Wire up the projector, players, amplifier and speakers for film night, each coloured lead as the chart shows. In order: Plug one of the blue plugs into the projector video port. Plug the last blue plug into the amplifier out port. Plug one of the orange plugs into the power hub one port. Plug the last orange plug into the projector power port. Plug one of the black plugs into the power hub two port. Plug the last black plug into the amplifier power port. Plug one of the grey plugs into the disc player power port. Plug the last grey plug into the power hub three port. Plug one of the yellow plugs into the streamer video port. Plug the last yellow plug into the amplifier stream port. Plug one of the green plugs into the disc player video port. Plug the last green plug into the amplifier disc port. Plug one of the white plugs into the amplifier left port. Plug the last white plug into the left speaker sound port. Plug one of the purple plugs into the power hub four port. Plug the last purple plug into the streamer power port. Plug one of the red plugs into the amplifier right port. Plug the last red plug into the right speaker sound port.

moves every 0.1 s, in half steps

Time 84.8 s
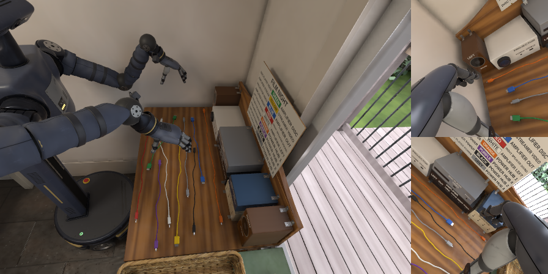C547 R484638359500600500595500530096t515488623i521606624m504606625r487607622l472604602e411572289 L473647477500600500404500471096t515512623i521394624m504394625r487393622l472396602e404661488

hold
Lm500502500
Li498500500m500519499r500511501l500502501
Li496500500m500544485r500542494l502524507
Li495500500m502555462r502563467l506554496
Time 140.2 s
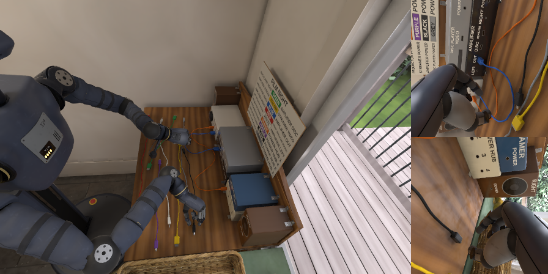C547 R510704318502578437600497500012t515528624i515566625m506544574r490540566l478539560e449652277 L492693415514578562402502519015t515474624i515432626m506456574r490460566l478461559e413674451

R499534498500488500500t500504499i500497499m500500499r500500501l501500500
R500540500500490500500t501511497i501490497m500500498r500500499l501500498
R500538500500494500500t500498501i500502501m500500501r500500501l500500501
R500532500t500506499i501494499m500500499r500500498l500500499
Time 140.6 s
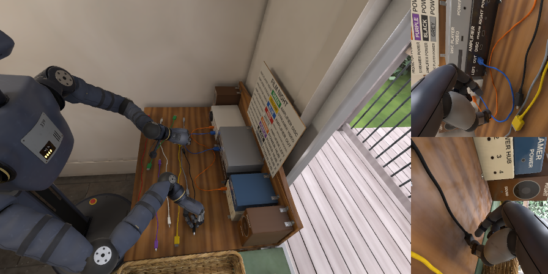C547 R510712318506578437600497506001t516535623i516560624m506543573r490540565l479539559e447655277 L492693415514578562402502519015t515474624i515432626m506456574r490460566l478461559e413674451

R500522500t499492502i499507502m500500502r500500501l500500501
R500514500t499493502
Rt500492502i498507502
Rt501495501i499502501
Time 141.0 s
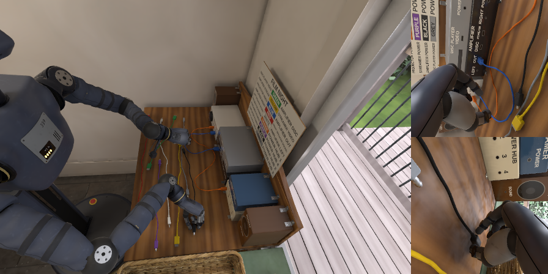C547 R510714318506578437600497506010t514530624i515566626m506544575r490540566l479539560e447656277 L492693415514578562402502519015t515474624i515432626m506456574r490460566l478461559e413674451

hold
hold
Rt502504501i501493500
hold
Rt502506500i501493500
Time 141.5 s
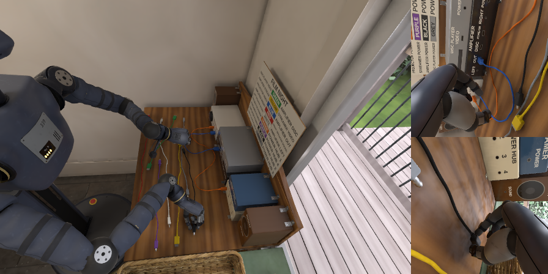C547 R510714318506578437600497506006t514531625i516561626m506544575r490540566l479539560e447656277 L492693415514578562402502519015t515474624i515432626m506456574r490460566l478461559e413674451

Rt502508499i501493499
Rt501507499i501492499
Rt501502499i501495499
Rt502511496i502487495m500500498r500500499l500500499
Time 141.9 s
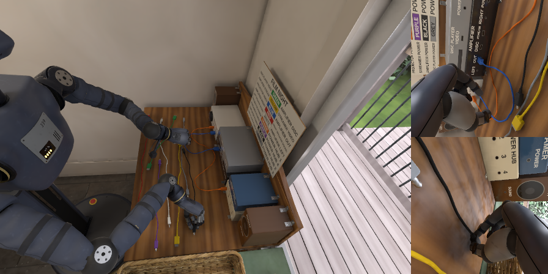C547 R510714318506578437600497506002t514534625i516559626m506544574r490540566l479539560e447656277 L492693415514578562402502519015t515474624i515432626m506456574r490460566l478461559e413674451

Rt503521492i504478490m500500497r500500497l500500497
Rt504528488i506472486m500500497l501500497
Ri505473487m500500497r500500497
Rm500500497r500500497l501501497
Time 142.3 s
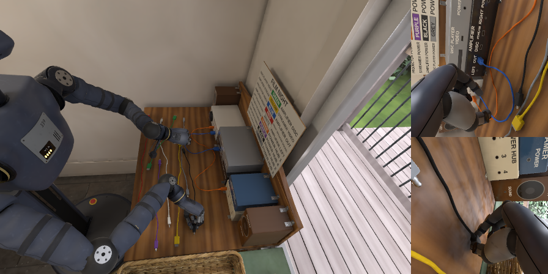C547 R510714318506578437600497506000t514536624i516557626m506544571r490540562l479539556e447656277 L492693415514578562402502519015t515474624i515432626m506456574r490460566l478461559e413674451

Rt504526489m500500497
Rm500500497r500500497l500500498
Rm500500497r500500497l500500498
hold
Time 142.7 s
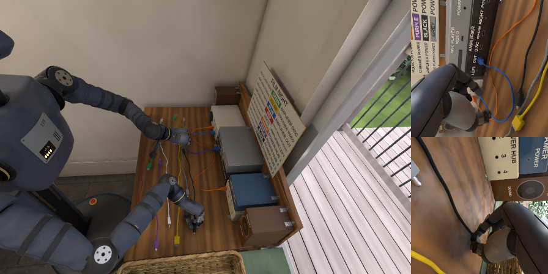C547 R510714318506578437600497506000t514536624i516557626m506544567r491540558l479540553e447656277 L492693415514578562402502519015t515474624i515432626m506456574r490460566l478461559e413674451

Rm500500497r500501498l500501498
hold
R497498500500498503500 L500500500500498500500
R497486500500494503500m500501498r499501499l500501499 L500500500500494500500
R498470501500486500500t504523491i504477490 L502498499500488500500
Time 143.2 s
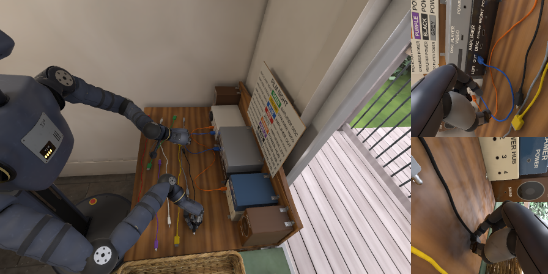C547 R510713318507577437600498508000t514536624i517557626m506544564r490541557l479541552e447655276 L492693415513578562402502517015t515474624i515432626m506456574r490460566l478461559e413674451

R498458501502476499500t503515495i502484494m500501498r499501499l500501499 L503498498500478500500
R496458501500470500500t503512496i502487495r500501499e501468453 L503500498500468500500
R496468501500466500500t502512496 L503502498500464500500
R497478502500468500500r500501499 L503508498500464500500
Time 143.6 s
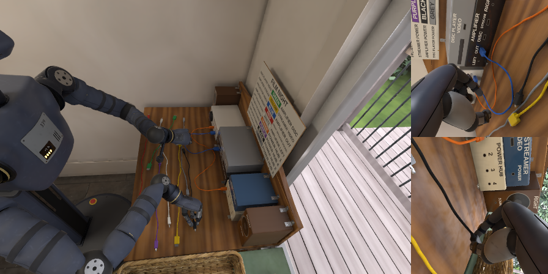C547 R510705319520577440596497529001t515535624i516557626m507545562r490542556l478542551e447650267 L492693415500578563400502497015t515474624i515432626m506456574r490460566l478461559e417676443

R497488502501476502500 L503516498500464500500
R497494502501486502500 L504524499502466499500
L504530499502470499500
R500500503 L502532499500478500500
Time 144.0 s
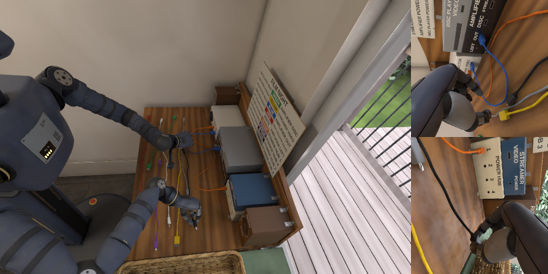C547 R510703319527578443592498540001t514535624i516557626m507545562r490543556l478542551e445648263 L492698414484577561404503472015t515474624i515432626m506456574r490460566l478461559e421678434

L500528500500488500500
L501518502
L500508500
hold
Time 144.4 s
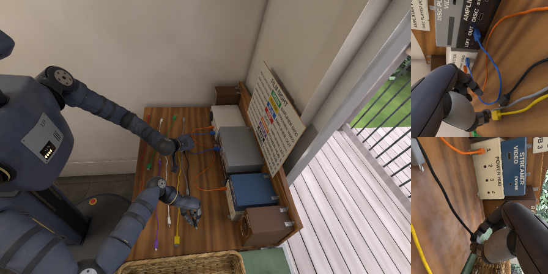C547 R510703320527578443592498540001t514535624i516557626m507545562r490543556l478542551e446648263 L492702414481577560406503466015t515474624i515432626m506456574r490460566l478461559e421679432

hold
hold
L501510502498496507500t500497499i500504499
L504520502494494512500t501489498i502512497m500500498r500500499l501500499
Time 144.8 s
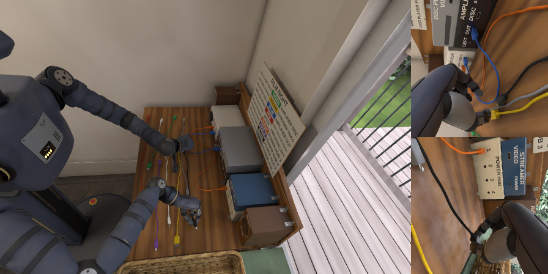C547 R510703320527578443592498540001t514535624i516557626m507545562r490543556l478542551e446648263 L492704414477577559406499465012t515472624i515434625m506456574r490460566l478461559e421679431

L505532503492492516500t500497499i500504499m500500501r500500501l501500500
L505538503493494513500t501490498i501509498m500500499r500500499l500500499
L505536503496496508500t499503501i499496501m500500501r500500501l500500501
L501532502t500495499i500504499m500500499r500500499l500500499
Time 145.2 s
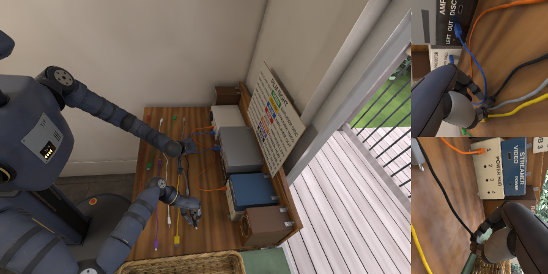C547 R510703320527578443592498540001t514535624i516557626m507545562r490543556l478542551e446648263 L493711415468577555408490461003t516466623i516440624m506456574r490460566l479461559e422679428

L500522500t499505502i499495502m500500501r500500501l500500501
L500514500
Lt500505501i499496501
Lt500502500
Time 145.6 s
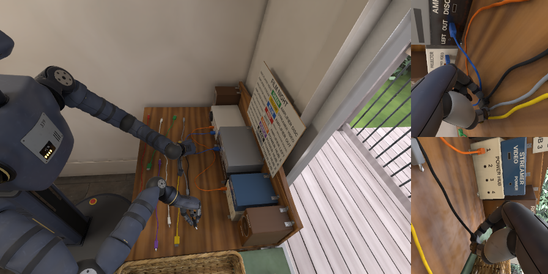C547 R510703320527578443592498540001t514535624i516557626m507545562r490543556l478542551e446648263 L493714415469577555408490461008t515470624i515438625m506456574r490460566l478461560e421680427

Li500498500
Li500498500
Lt500495500i500502501
Li500503501
Lt500495500i500504500
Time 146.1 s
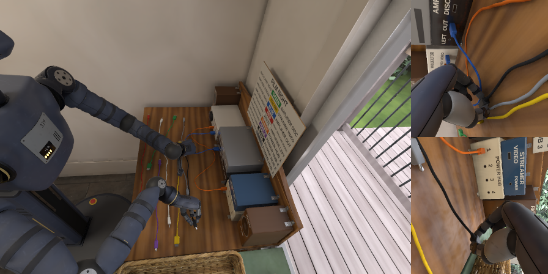C547 R510703319527578443592498540001t514535624i516557626m507545562r490543556l478542551e446648263 L493714415469577555408491462004t515467624i515439626m506456574r490460566l478461560e421680427

Lt500496500i501507500
Lt500496500
Lt501495499i501507498r500500499
Lt502485494i503516493m500500497r500500497l501500498
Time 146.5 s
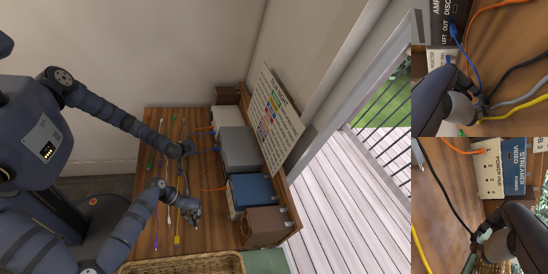C547 R510703320527578443592498540001t514535624i516557626m507545562r490543556l478542551e446648263 L493714415469577555408491462002t515466625i516441626m506456574r490460566l478461560e421680427

Lt503475490i505525488
Lt503474489i505526487m500500497r500500497l501500497
Lt503474489i505527487m500500497r500500497
Lm500500497r500500497l500500498
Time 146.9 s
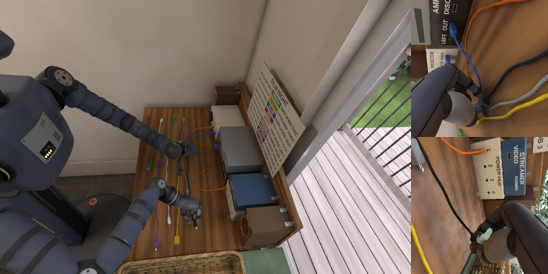C547 R510703320527578443592498540001t514535624i516557626m507545562r490543556l478542551e446648263 L493714415469577555408491461000t515464624i516443626m506456570r490460562l479460556e421680427

Lm500500497r500500497l500500498
Lm500500497r500500497l500500498
hold
Lm500500497r500499497l500499498
R500498500 L499500498
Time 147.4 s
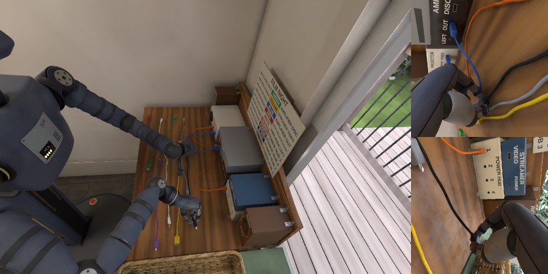C547 R510703320527578443592498540001t514535624i516557626m507545562r490543556l478542551e446648263 L493714415469577555408491461000t515464624i516442626m506456566r490460558l479460553e421680427

R500484500 L496490498t504474489m500500497l500499498
R500466500499498498500 L490476497500502500500e502494512
R500438503499492498500 L483454495500510500500t503481493i503519492m500499498r499499499l500499498e499492524
R499416506500486500500 L478436492499520498500t502489496i501512495
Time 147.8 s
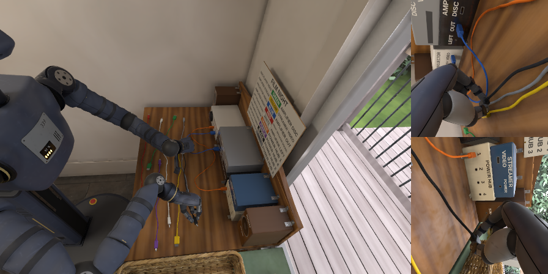C547 R510694320530578444590497544001t514535624i516557626m507545562r490543556l478542551e446645262 L491707414472578557406491466000t514464624i519442626m507455563r490459556l478459551e421679430

R499406506500480500500 L480432488499528498500r500499499
R501410507500476500500e502450470 L485440484499534498500t503487496i499514495r500498499
R503416510502476499500e502448473 L492448481500536497500t503488497i501513496
R504424515500474500500 L501458479500536497500
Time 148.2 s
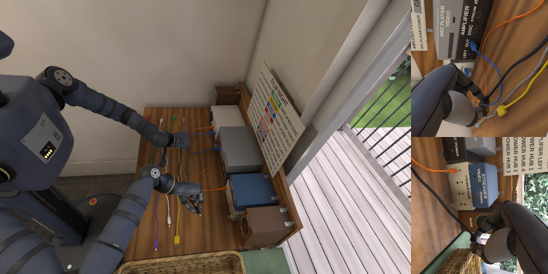C547 R510675322539578450581496558001t514535624i516557626m507545562r490543556l478542551e447635256 L489694411489578561401493491001t515465624i516442626m507455563r490457556l478458550e420677437

R505434516500474500500 L507466477499536498500
R507440518502474499500 L511474476499538498500t502488496
R507448518502474499500 L516482475499538498500
R508456519502474499500 L520488471499536498500
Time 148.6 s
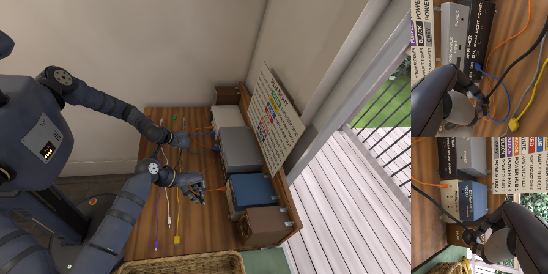C547 R512662327549577459568496573001t514535624i516557626m507545562r490543556l478542551e446628253 L492689405507579561402494519001t515464624i516442626m507455563r490457556l478458550e420675441

R511466520500474500500 L526494472499536498500
R512474521500474500500 L529498472499538498500
R513482523502474499500 L532504469499538498500t502487496i503515495
R511490524502474499500 L535508470499536496500t502484494i503518493
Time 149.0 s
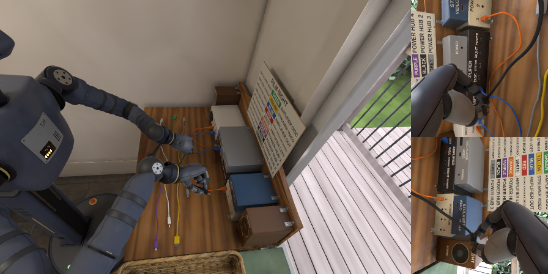C547 R515657332556577470553495585001t514535624i516557626m507545562r490543556l478542551e446625252 L499689398524579557411495545001t515464624i516442626m507455563r490457556l478458550e421673443

R513498523502474499500 L535512470499536496500t503482493i504520492e504486515
R514504524502474499500 L536514471499538498500t503479492i504522490
R516514523500474500500 L539516472499538498500t503477491i504525489
R516522523500474500500 L539520472498538497500t504475489i503527486
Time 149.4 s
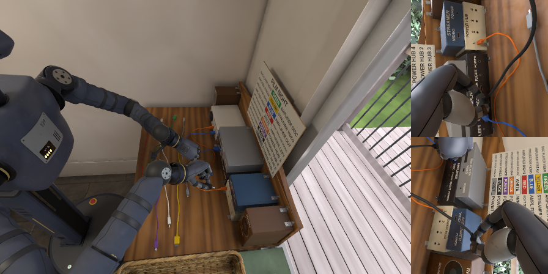C547 R518659337561577481535495594001t514535624i516557626m507545562r490543556l478542551e446625252 L508693392540578548426497568000t515464624i516442626m507455563r490457556l478458550e422670445

R517530522502474499500 L537524473498538497500i506527487
R517538522502474499500 L537522476499538498500i505526487
R519548521502474499500e505506509 L537522476499538498500
R521554519502474499500e507510515 L535524477499538498500
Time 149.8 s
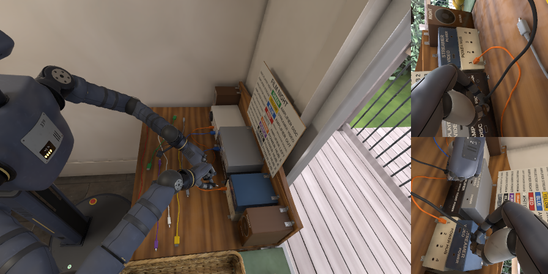C547 R523668342564577494516494598001t514535624i516557625m507545562r490543556l478542551e447627254 L516698386553578534448498586000t516464624i516442626m507455563r490457556l478458550e424668446

R521562517500474500500t501514496i502486495e508516519 L533522481498536497500
R520572515500474500500t501513496i502487496e509518521 L530520484498536497500
R521578514502474499500 L524518486499538498500
R524584511500476497500t502513496 L521516488499538498500
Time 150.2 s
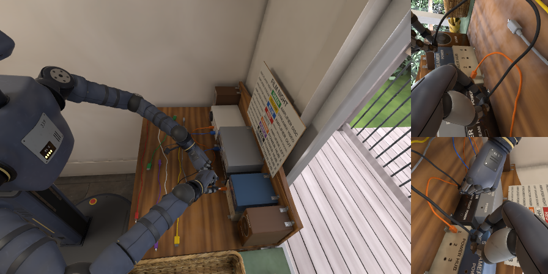C547 R527684346564577506498494600001t513535624i516557626m507545562r490543556l478542551e449631259 L523702381561577518473499596000t516464624i516442626m507455563r490457556l478458550e428663447

R526594510500478497500 L519512492499534498500
R523598507502480499500 L513512494499528498500
R519592505500488500500t503514495i503486494 L508506497499516498500t502482494i503520492
R519576505t502513496i502487495 L503502498t502489497i502513496
